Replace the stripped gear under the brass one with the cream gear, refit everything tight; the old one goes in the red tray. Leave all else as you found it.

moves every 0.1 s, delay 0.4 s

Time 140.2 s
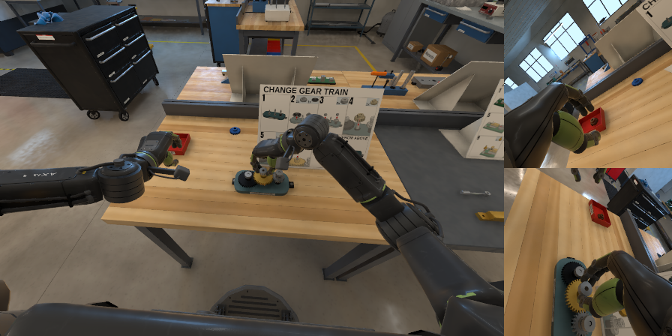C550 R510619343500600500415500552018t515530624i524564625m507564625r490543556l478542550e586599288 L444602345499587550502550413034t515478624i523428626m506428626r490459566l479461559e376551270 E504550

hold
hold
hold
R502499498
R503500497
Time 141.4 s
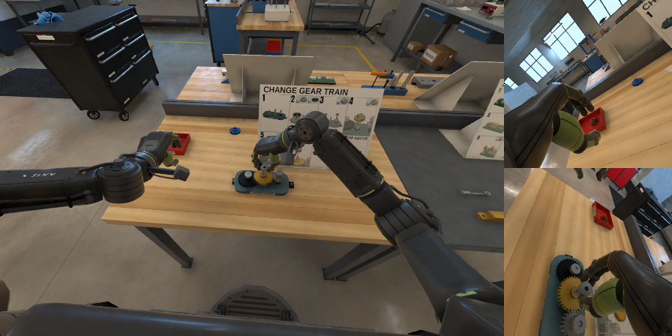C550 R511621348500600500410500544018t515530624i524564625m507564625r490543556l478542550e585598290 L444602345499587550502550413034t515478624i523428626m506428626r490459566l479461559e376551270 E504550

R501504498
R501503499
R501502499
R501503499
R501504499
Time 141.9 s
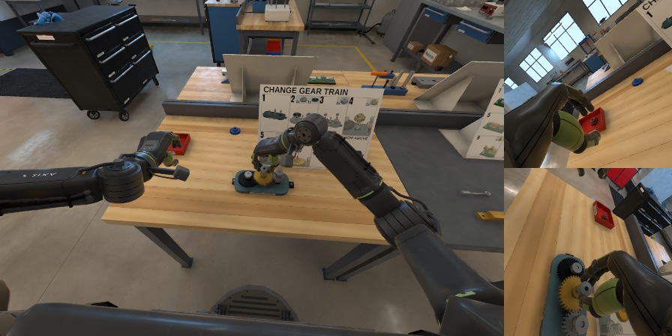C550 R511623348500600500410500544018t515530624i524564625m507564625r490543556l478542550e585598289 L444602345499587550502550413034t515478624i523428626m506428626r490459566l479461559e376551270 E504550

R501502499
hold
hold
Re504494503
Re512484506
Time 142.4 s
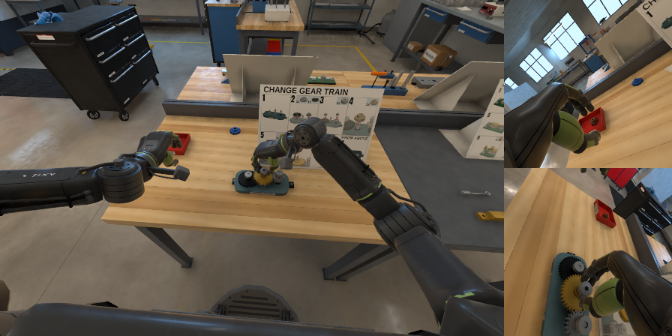C550 R511625348500600500410500544018t515531624i524564625m507564625r490543556l478542550e585599288 L444602345499587550502550413034t515478624i523428626m506428626r490459566l479461559e376551270 E504550

Re517476509
Re516473510
Re515472509
Re512471509
Re511471508
Re508471508
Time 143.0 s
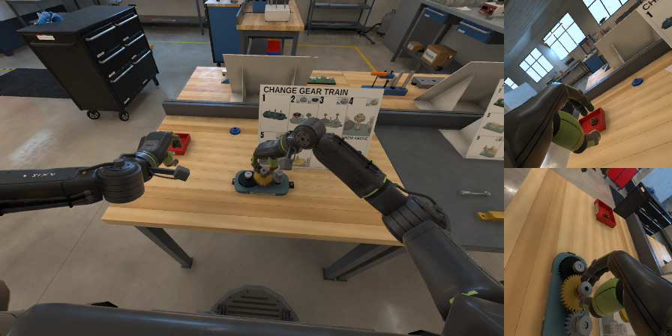C550 R511625348500600500410500544018t515531624i524564625m507564625r490543556l478542550e589594291 L444602345499587550502550413034t515478624i523428626m506428626r490459566l479461559e376551270 E504550

Re506470508
Re504470508
Re501471508
R500499498e499473507
R500499499499505501500e498481505
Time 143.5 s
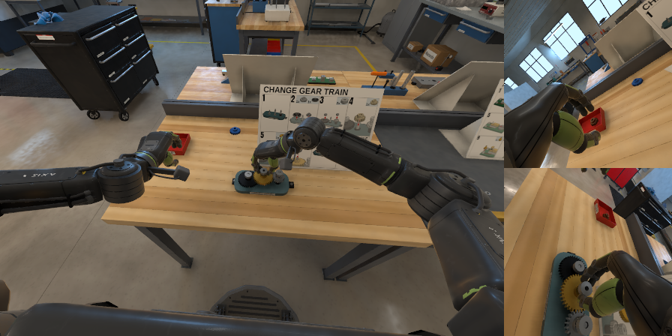C550 R511625348500600501410500544018t515531624i524564625m507564625r490543556l478542550e596578295 L444602345499587550502550413034t515478624i523428626m506428626r490459566l479461559e376551270 E504550

R500499500499512501500
R500500499500521500500
R500500499500529499500
R500500499499534500500
R500500499500540500500t503513497m499494498
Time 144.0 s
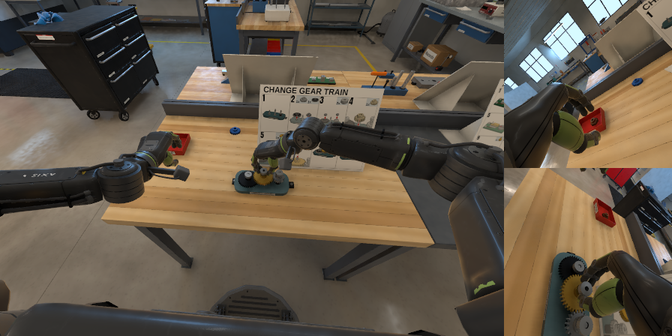C550 R511626348500600500412500547018t515530624i524564625m507564625r490543556l478542550e597564298 L444602345499587550502550413034t515478624i523428626m506428626r490459566l479461559e376551270 E504550

R500500499500546500500
R500500499500549500500e472511512
R500501499500550500500
R500501499500551500500e457510514
R501501499499551500500
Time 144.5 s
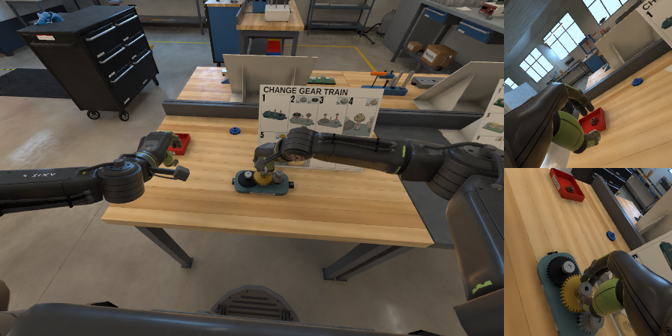C550 R511626348500600499449501586018t515530624i524563625m506564625r490543556l478542550e595565299 L444602345499587550502550413034t515478624i523428626m506428626r490459566l479461559e376551270 E504550

R501501499499551500500
R501501499499550499500e454502508
R500501498499551499500e454484509
R500501498499551499500e453476508
R501501499499551500500e456489503
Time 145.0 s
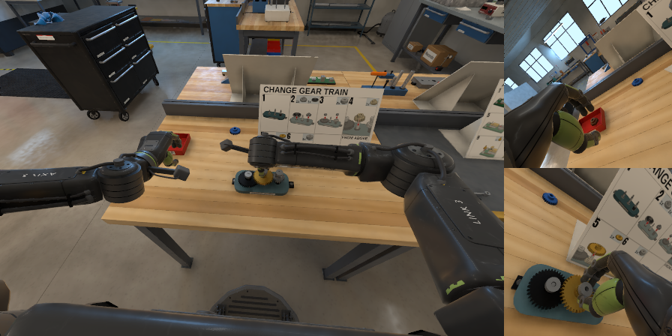C550 R511625348499600500538500592018t515530624i524563625m506564625r490543556l478542550e577571306 L444601345499587550502550413034t515478624i523428626m506428626r490459566l479461559e377551270 E504550

R501501499499549501500t501511497i499495499m500496499e462497499
R501500498499535501500t501504499i500498500m500498500e473495499
R500500498499517500500t501499500i500501500m500501500
R500500498499488500500t501497500i500503500m500503500
R500500498499462501500t501495500i500505500m500505500e522489504
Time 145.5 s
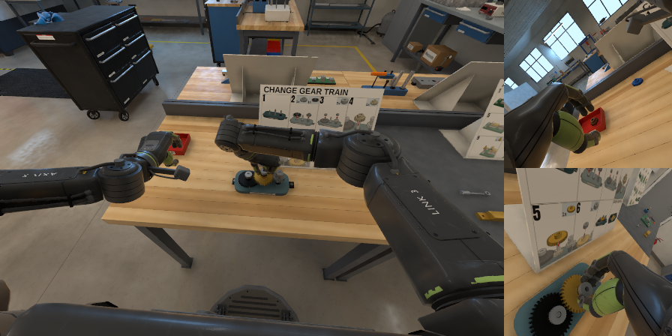C550 R511625348500600501597500524018t515530624i524563625m506564625r490543556l478542550e554566309 L444602345499587550502550413034t515478624i523428626m506428626r490459566l479461559e377551270 E504550

R501499497500450500500t500494500i500507500m500506500r500498503l500499501
R501498497500448500500i500504500r500498506l500498505
R501499498500447500500t500498500i500502500m501502500r500499505l500498504e539484499
R501499499500447500500r500500503l501499506
R501498498500447500500r500500502e542484494
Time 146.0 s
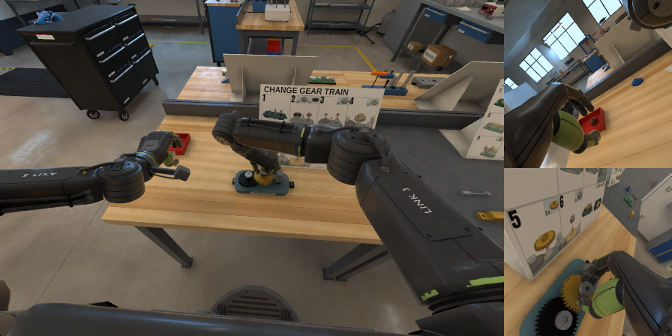C550 R511625348500600500598500519025t515527624i524566625m506567625r490543556l478542550e553562309 L444602345499587550502550413034t515478624i523428626m506428626r490459566l479461559e377551270 E504550

R501499498500448501500r500500502l501500504
R501498498500448501500r500500502l500500502e542489488
R501497499500448501500r500500502
R501498500501451501500r500500502e529489488
R501500500500454501500r500500502e518483491
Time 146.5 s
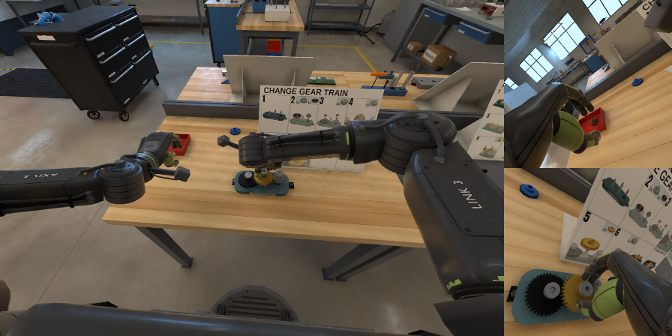C550 R511626348501600500548500588033t515523624i524571625m506571625r490541562l478539557e574555308 L444602345499587550502550413034t515478624i523428626m506428626r490459566l479461559e377552270 E504550

R501498500500460501500
R501497501500469501500
R501497501501475501500e498490500
R501498501501476501500
R501498501501475500500e504518500
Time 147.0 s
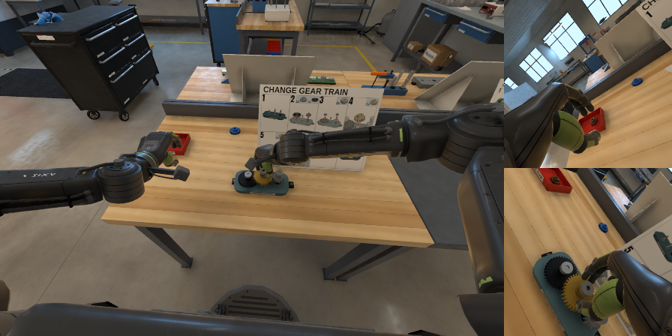C550 R511626347501600500456501590033t515523625i524571625m507571625r490541565l478539559e590547302 L444602345499587550502550413034t515478624i523428626m506428626r490459566l479461559e376552270 E504550

R501499500500473500500e510539498
R502499499500471500500e507547497
R502499499501470500500e498543499
R501499499501464500500e485541503
R501500499500455500500
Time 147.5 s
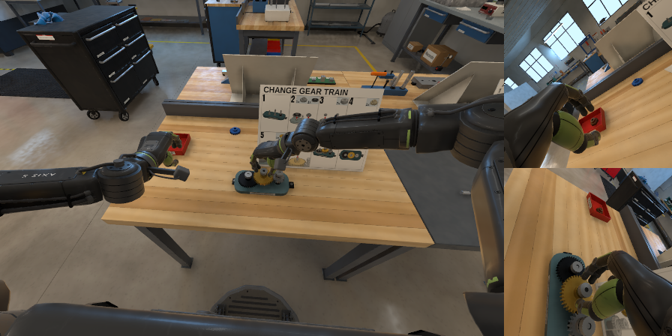C550 R511625348501600500413501549033t515523625i524571625m507571625r490541566l478539559e592546302 L444602345499587550502550413034t515478624i523428626m506428626r490459566l479461559e376551270 E504550

R501502499500449500500
R499499500501447500500t500502500i500498500m500499500
R499498499501458500500t500511500i500495500m500489500
R500498498500475499500t500508500i500495500
R502498498501489499500i500494500m500495500
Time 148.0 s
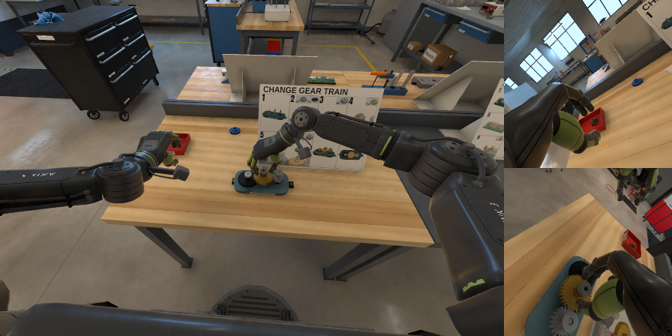C550 R511625348500600500400500497033t515523625i524571625m507571625r490541566l478539559e588567303 L444601345499587550502550413034t515478624i523428626m506428626r490459566l479461559e376551270 E504550

Rt500499500i500494500m500499500
Rt500504499i500499500m500498499
Rt501510497i499498499m499494498r500500499l501500499
Rt501516496i499496498m499492497r500500497l501500497
R501499500500514499500t501517495i499494498m499492497
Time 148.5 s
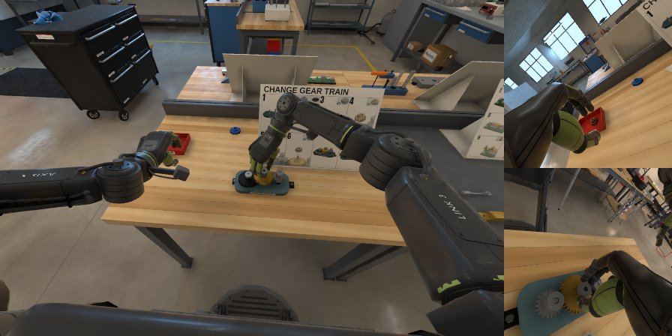C550 R511625348499600499427499432021t515527625i524565626m507563626r490541566l478539559e569568307 L444601345499587550502550413034t515478624i523428626m506428626r490459566l479461559e377551270 E504550

R501499500500535499500m500492497r500500497e537502491
R502499499500548500500r500500497l500500498
R502498498500551501500t501515496l500500498e549494484
R501498498500547502500m500492497r500500497l500501498e538486487
R501498498500541501500
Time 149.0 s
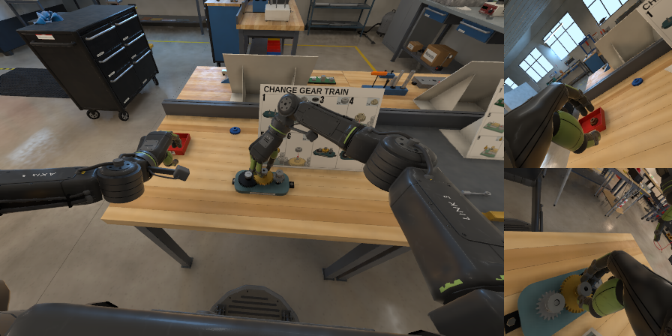C550 R511625348501600500418500443018t515529624i524563625m506562625r490541563l479539557e572568307 L444601345499587550502550413034t515478624i523428626m506428626r490459566l479461559e377551270 E504550

R500498498500536500500r500501497l500501498
R500499498500534500500
R500499497500533501500e506490498
R500499497500533500500t504515496r499501498l500501498
R500499497500534500500
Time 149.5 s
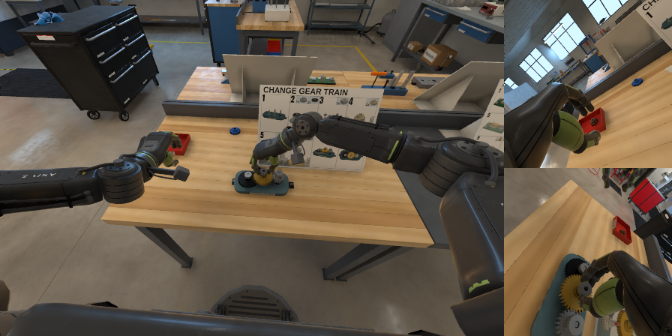C550 R511626348501600499403501524018t514530624i524563625m506562626r490541559l479540554e593564300 L444602345499587550502550413034t515478624i523428626m506428626r490459566l479461559e376551270 E504550

R500499498500538500500
R499499498500541500500
R499500498500545499500
R499500498500550499500
R499500499500553499500
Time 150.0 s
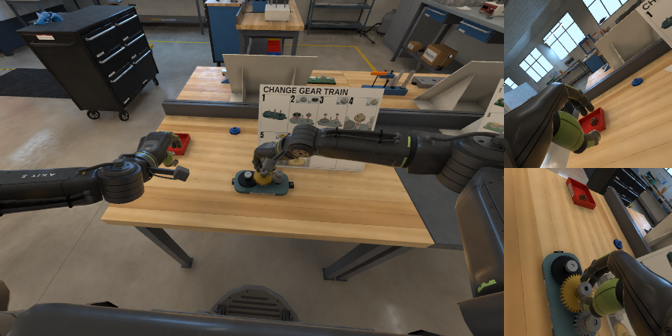C550 R511626348500600499435501576018t514530624i524564625m506563626r490542556l478542551e596559299 L444602345499587550502550413034t515478624i523428626m506428626r490459566l479461559e376551269 E504550

R499500499500553499500e454511514
R499500499500553499500
R499500500500553499500
R500500499499554500500e452501507
R500501499499554500500t505514496i498493498m500491496r500501500e451483508
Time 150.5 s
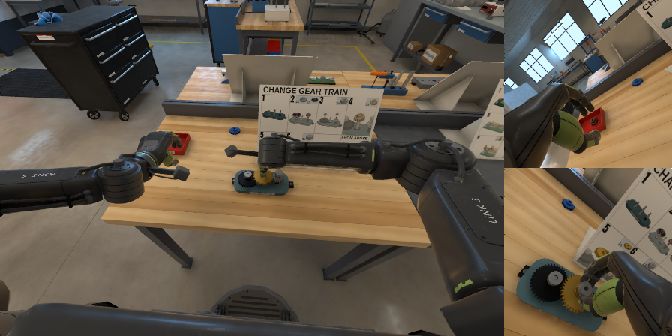C550 R511626348499600499509501600018t514530624i524564625m506563626r490542556l478542551e584566304 L444602345499587550502550413034t515478624i523428626m506428626r490459566l479461559e376551270 E504550

R500500500499553499500e453487504
R500500500499552499500t504513496i499494498e457496499
R500500499500541500500t502506499i500497500m500496499e466497499
R500499500500523500500t499500500i500501500m500501500r500499500
R500499500500494500500t500497500i500502500m500502500
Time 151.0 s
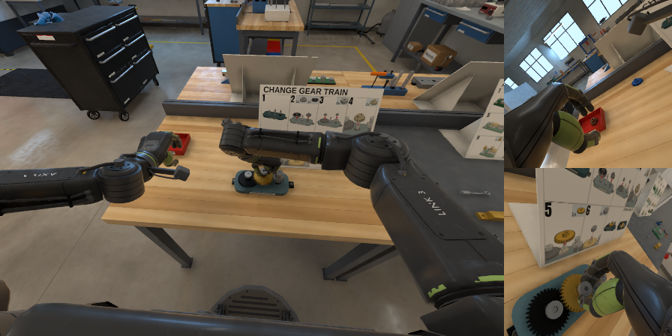C550 R511626348499600500588501548018t514530624i524563625m506562625r490542556l478542551e560567309 L444602345499587550502550413034t515478624i523428626m506428626r490459566l479461559e376551270 E504550

R501500499500467500500t500496500i500504500m500504500e519488504
R501499498500451500500t501493500i500507500m500507500r500499502l500499501
R501498498500447499500t501495500m500507499r500499506l501498505
R501498498500447499500i500502500m500504499r500499506l500499504
R501499498500447500500m500500499r500500503l500499503e540485497
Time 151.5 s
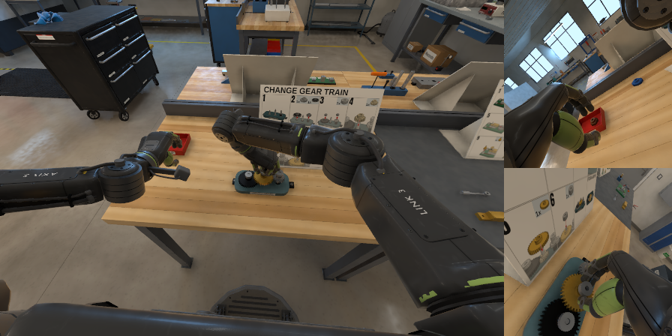C550 R511626348500600500600500506023t514528624i524566625m506566626r490542556l478542551e549565308 L444602345499587550502550413034t515478624i523428626m506428626r490459566l479461559e377551270 E504550

R501499498500448500500m500499500r500500502l500500502
R501498499500448500500r500500502e542485492
R502499499500448501500l501500502
R501498499500448501500r500500502e539490487
R501498499501450501500r500500502l500500502
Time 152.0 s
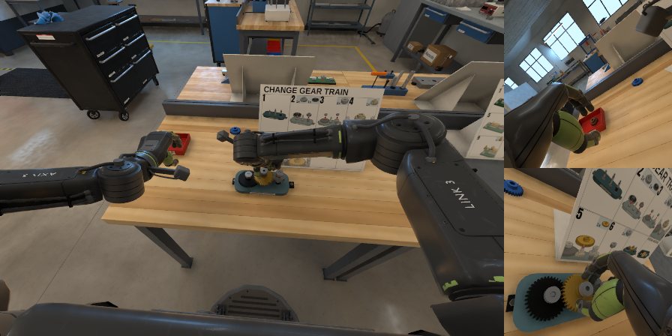C550 R511626348500600500551500586034t515523624i524571626m506572625r490541562l478540555e568556309 L444602345499587550502550413034t515478624i523428626m506428626r490459566l479461559e377552270 E504550

R501498499501454501500r500500502e521484490
R502499500500459501500l500500501
R501498501500467501500e503483497
R501497501500473501500l501499501
R501498501501476500500
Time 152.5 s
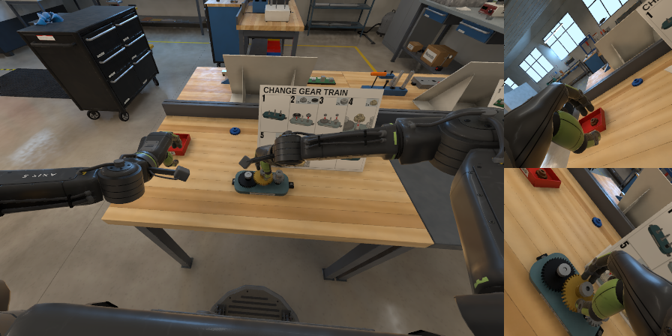C550 R511626347501600499459501591033t515522624i524571626m506571625r490540565l478540558e589550304 L444602345499587550502550413034t515478624i523428626m506428626r490459566l479461559e376551270 E504550

R501499501501476500500e505515499
R501499501500474500500e510537498
R502499500500472500500e508545497
R503499499501470500500e499544499
R501499498501465500500e489542501
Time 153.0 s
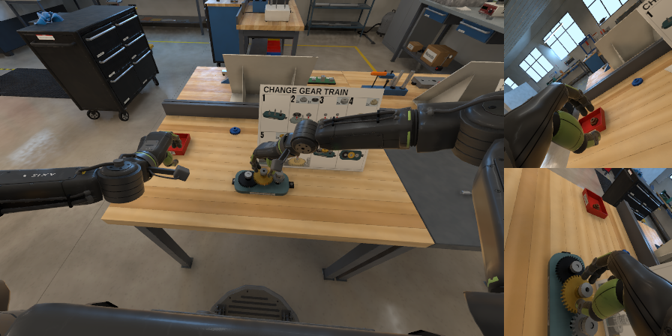C550 R511626348501600500416501555033t515522624i524571626m506571625r490540566l479539560e591543302 L444602345499587550502550413034t515478624i523428626m506428626r490459566l479461559e376551270 E504550

R500499499500457500500
R501501499500450500500
R500499500501447500500
R500499499501455500500t500511500i500494500m500490500
R500498498500471500500m500489500
